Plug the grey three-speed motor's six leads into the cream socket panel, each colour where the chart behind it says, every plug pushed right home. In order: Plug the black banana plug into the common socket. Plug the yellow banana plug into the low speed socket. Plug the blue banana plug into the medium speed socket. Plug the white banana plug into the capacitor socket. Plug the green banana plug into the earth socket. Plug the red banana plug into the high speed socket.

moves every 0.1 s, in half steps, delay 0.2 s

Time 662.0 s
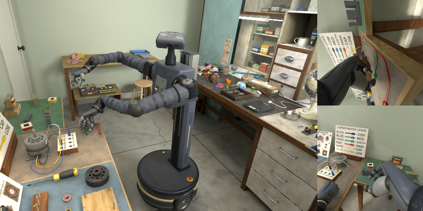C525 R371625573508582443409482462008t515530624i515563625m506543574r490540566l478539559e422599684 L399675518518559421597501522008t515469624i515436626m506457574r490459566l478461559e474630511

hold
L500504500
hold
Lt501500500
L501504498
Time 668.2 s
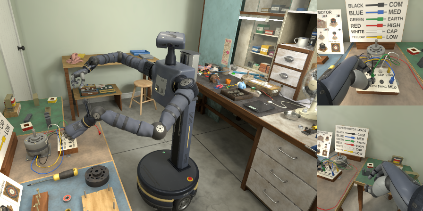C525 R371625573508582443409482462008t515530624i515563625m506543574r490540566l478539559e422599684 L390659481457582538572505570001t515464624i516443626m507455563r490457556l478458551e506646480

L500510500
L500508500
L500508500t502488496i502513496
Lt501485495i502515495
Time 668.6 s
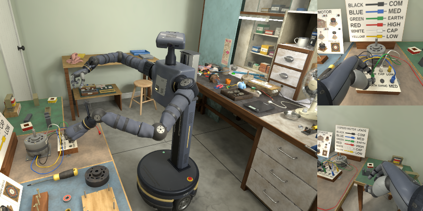C525 R371625573508582443409482462008t515530624i515563625m506543574r490540566l478539559e422599684 L390661481456582537571507570001t516464624i516443626m507455563r490457556l478458551e506647481

Lt502483494i503517494
Lt502481493i503520492
Lt502479492i503522491
Lt502478491i503524490
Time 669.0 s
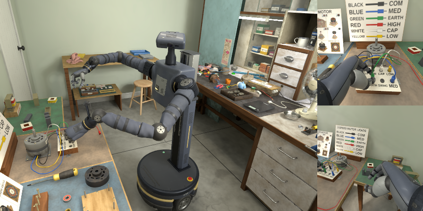C525 R371625573508582443409482462008t515530624i515563625m506543574r490540566l478539559e422599684 L390662481456581537571507570000t516464624i516443626m507455563r490457556l478458551e506647481

L502508501497500501500t504469486i506532484
L502510501496500505500t504467484i502534481
L500512500496500505500i504535481
L500514500495500502500
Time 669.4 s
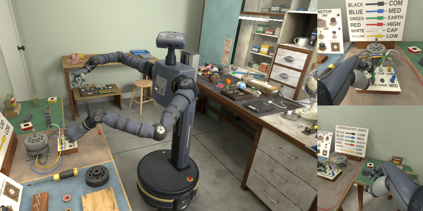C525 R371625573508582443409482462008t515530624i515563625m506543574r490540566l478539559e422599684 L390662481455582537571508570000t516463624i519443627m507455563r490457556l478458551e507648481

L501512498495500502500
L501512498497500503500
L501514498496498505500
L501518498493498506500
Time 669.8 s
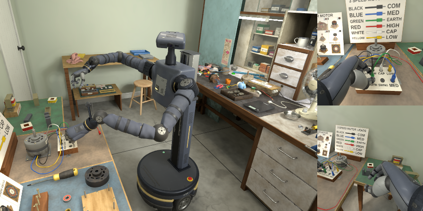C525 R371625573508582443409482462008t515530624i515563625m506543574r490540566l478539559e422599684 L390663481452581534571513569000t516463624i516443626m507455563r490457556l478458551e508649481

L502522501492500508500
L502526501490500507500
L502530501490500507500
L501534503493500506500
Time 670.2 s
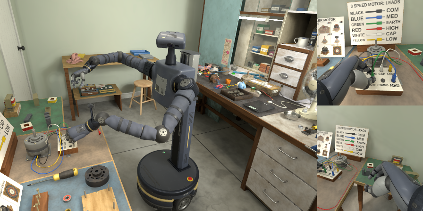C525 R372625573507582443409482462008t515530624i515563625m506543574r490540566l478539559e422599684 L390663481447580530570520568000t518463624i516443626m507455563r490457556l478458551e510652481

L500534500t499469485
L498526499498500499500
hold
hold
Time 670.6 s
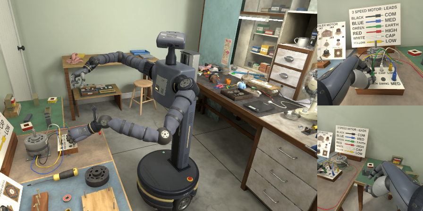C525 R372625573507582443409482462008t515530624i515563625m506543574r490540566l478539559e422599684 L390665481443578526569528567000t520462624i516442627m507455563r490457556l478458551e513655482

L498522499t499472487i507535482
L500514500501500498500t498486495i503518494
L500504500500500500500t500501500i500500499
L500504500t500502500i500499500
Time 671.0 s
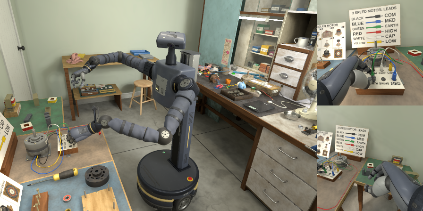C525 R372625573507582443409482462008t515530624i515563625m506543574r490540566l478539559e422599684 L390665481442578525568529567000t520462624i516442627m507455563r490457556l478458551e513655482

Lt500503500i500498500
Lt500503500i500497500
L500498500t498506500i499494499m500501503r500502502l500501502
L503492499498500499500t497506500i499496498r500501504l500501503
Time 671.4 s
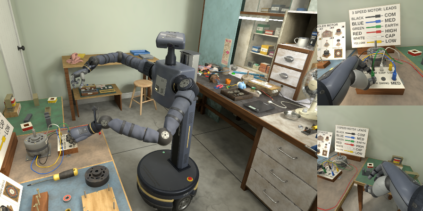C525 R371625573508582443409482462008t515530624i515563625m506543574r490540566l478539559e422599684 L390666481442578525568529567003t520465624i515439627m507455563r490457556l478458551e513655482

L508486497495500496500t496503500i499498499m500501507r500503505l501502506
L516478494492500492500i500501500m500500505r500501506l500500504
L522470495489502491500m500499504l500500502e508476477
L525472507484502486500m500500502r500500504l500500502e503474477
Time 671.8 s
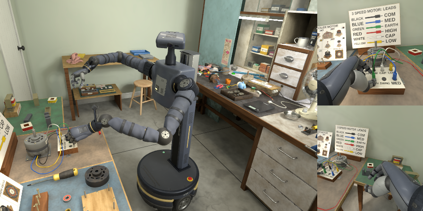C525 R371625573508582443409482462008t515530624i515563625m506543574r490540566l478539559e422599684 L392664480444580523569529566009t517470624i515435625m507456568r490460560l478460555e513654481

L524478520480502482500m499500502
L520488533477502479500m499500502r500500502
L518496543475504478500m500500502l501500501
L518500548474504475500m500500502r500500501l501500501
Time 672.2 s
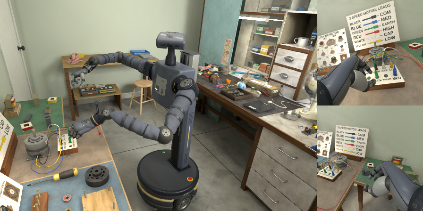C525 R371625573508582443409482462008t515530624i515563625m506543574r490540566l478539559e422599684 L397658482454588513573530561009t516470624i515436626m506456571r490460565l478460558e514649477

L519500546474502475500
L519498546474502475500l500501501
L521500547472504474500m500501501
L519502546473504477500
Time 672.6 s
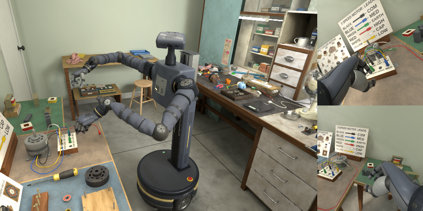C525 R371625573508582443409482462008t515530624i515563625m506543574r490540566l478539559e422599683 L402659492471595495580527554009t516470624i515436626m506456573r490460566l479460559e508646478

L519502546473502477500
L518504548474502475500
L518504548474504475500e458476525
L519506546474502475500e460476526
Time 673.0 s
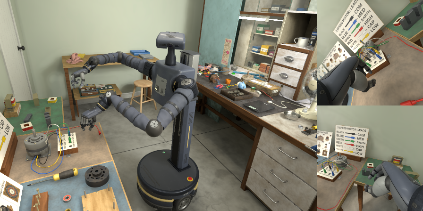C525 R371625573508582443409482462008t515530624i515563625m506543574r490540566l478539559e422599683 L407659501488596475585523547008t516470624i515436626m506457574r490460566l478461559e500642482

L519506546474502475500
L519508546474502475500
L519508546473502477500
L518508543473504477500
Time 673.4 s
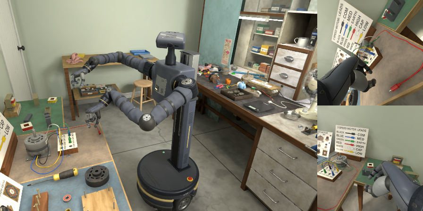C525 R371625573508582443409482462008t515530624i515563625m506543574r490540566l478539559e422599684 L412660511505590456590515541008t516470624i515437626m506457574r490460566l478461559e491638488

L518514539474504475500
L512520527476502476500
L505526518477502479500e472474529
L502524510482502486500e479472517
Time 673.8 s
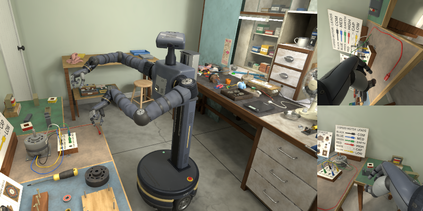C525 R371625573508582443409482462008t515530624i515563625m506543574r490540566l478539559e422599684 L416662519519577439593507537008t516470624i515437626m506457574r490460566l478461559e484636497

L501514503491500491500
L500506500497500497500
hold
L500500500500500500500
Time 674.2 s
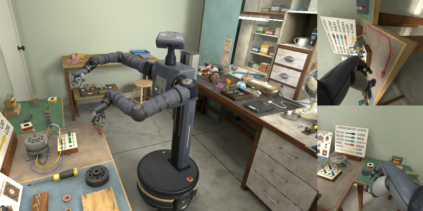C525 R371625573508582443409482462008t515530624i515563625m506543574r490540566l478539559e422599684 L417666520526567430593501536008t516470624i515437626m506457574r490460566l478461559e479632501

hold
L500502500
L500508500496500498500
L500516500493500497500
L501524503489502495500
L501530503486502496500
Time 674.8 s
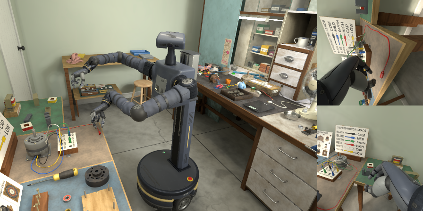C525 R371625573508582443409482462008t515530624i515563625m506543574r490540566l478539559e422599684 L417667520526566429593501536008t516470624i515437626m506457574r490460566l478461559e479632502

L500530500490500498500
L500526500e499506508
L502522501
L500516500500500500500
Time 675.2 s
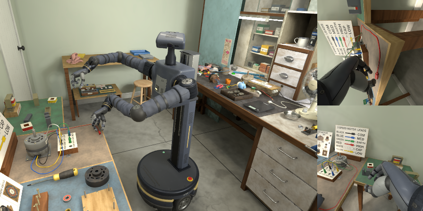C525 R371625573508582443409482462008t515530624i515563625m506543574r490540566l478539559e422599684 L417673520527559424594502535008t516470624i515437626m506457574r490460566l478461559e478634505

L500510500
L500506500
Lt500500501
hold
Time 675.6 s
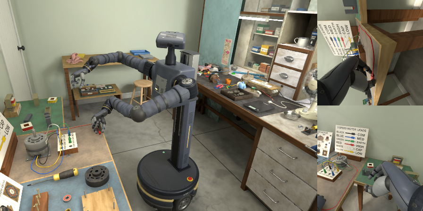C525 R371625573508582443409482462008t515530624i515563625m506543574r490540566l478539559e422599684 L417676521528559424594502535008t515470624i515437626m506457574r490460566l478461559e478635506

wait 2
Lt502495500i501506500
Lt501494500
Lt501493500i501507500
Lt501493499i501509499
